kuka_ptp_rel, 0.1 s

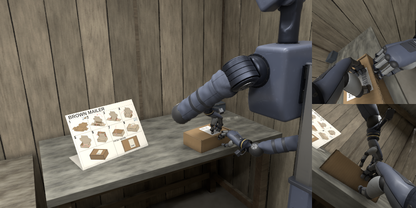R joints -17 4 -30 85 48 36 -49, 443 -62 844, 81 4 -58, 58 4 81, 22, tips 15 29 124, 21 65 125, 4 65 125, -12 66 122, -28 68 109. L joints 50 17 -76 81 62 -50 -24, 497 -61 892, 7 3 -100, -17 98 2, 39, tips 15 -20 124, 21 -74 125, 4 -74 125, -13 -74 122, -27 -75 109. Torso joints 829. Base. Camera -602 952 1522, 83 -47 -30, -50 -86 -4

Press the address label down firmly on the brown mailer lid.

R: PTP_REL {A1 -0.90, A2 0.39, A3 0.03, A4 0.99, A5 -0.08, A6 0.03, A7 -0.05}
R: GRIP(22.3)
R: SET_middle({middle_x 0.2, middle_y -0.3, middle_z 1.1})
L: PTP_REL {A1 0.29, A2 0.16, A3 0.13, A4 0.62, A5 -0.03, A6 -0.47, A7 0.45}
L: GRIP(39.5)
